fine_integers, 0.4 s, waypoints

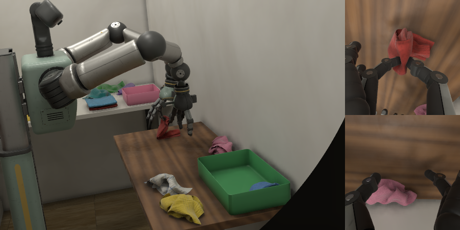R 545 -122 104, 0 1 -100, -6 100 1, 79, tips 0 -49 145, 23 101 131, 0 48 147, -23 101 131. L 537 121 87, -25 -1 -97, 97 4 -25, 3, tips 0 13 144, 23 -77 145, 0 -9 145, -23 -78 145. Base. Camera -3 -1859 686, 27 92 -27, 95 -30 -9
54485,-12195,10416,955,-31363,-134,7935,0,-4927,14519,2303,10119,13051,0,4779,14656,-2303,10106,13063,53748,12080,8690,-20423,-21392,2713,348,0,1254,14374,2303,-7748,14500,0,-864,14492,-2303,-7786,14486,0,0,0

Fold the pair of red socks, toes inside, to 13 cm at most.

54477,-12203,10402,1084,-31353,-117,7953,0,-4884,14515,2303,10315,12856,0,4817,14655,-2303,10285,12891,56732,12256,6880,-18893,-22199,3239,0,0,442,14013,2303,-7801,14530,0,488,13863,-2303,-7881,14495,7,9,0
